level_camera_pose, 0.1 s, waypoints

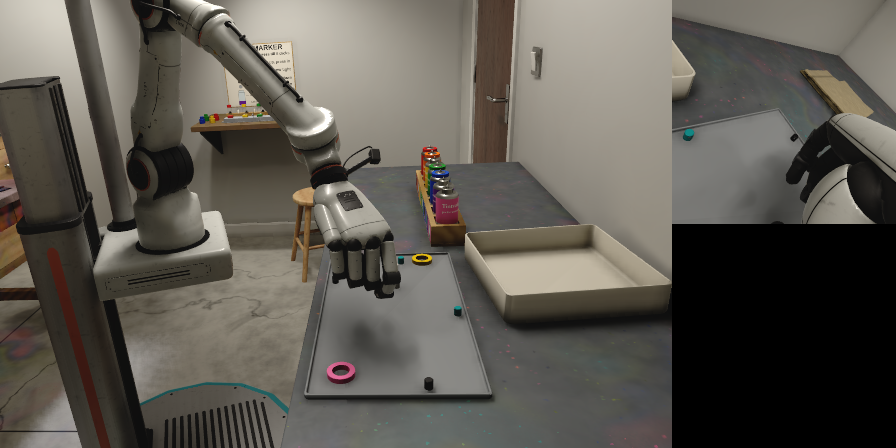R 31 443 822, 2 100 -2, 44 -3 -90, 29, tips 23 31 155, 23 101 156, 9 62 105, -14 57 94, -30 55 84. Base. Camera 517, -2 36 93, 100 6 0
R508611456502600498544497410029t500500500i500500500m500500500r500500500l500500500 B500500500

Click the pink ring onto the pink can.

R503614443502600496535496406029m500500499r501500499l500500499
